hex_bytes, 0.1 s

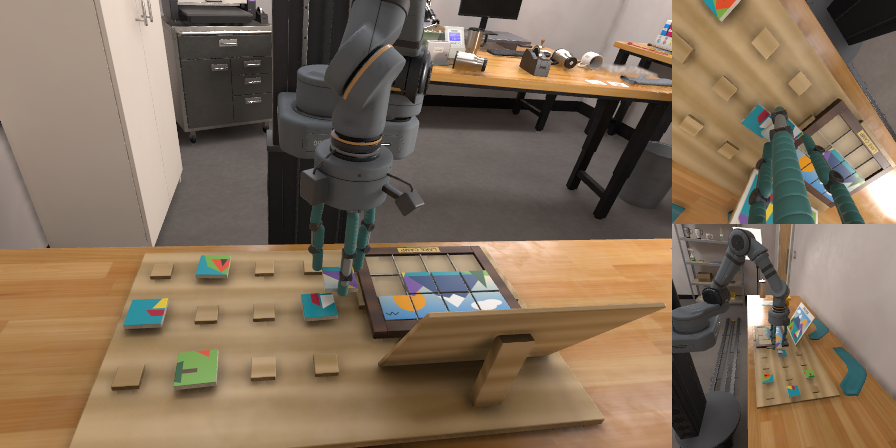R 40 412 481, -1 100 0, -12 0 99, 59. Base. Camera 483, 5 56 83, 100 -8 0

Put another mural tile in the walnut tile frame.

703834821800800800A00800800800
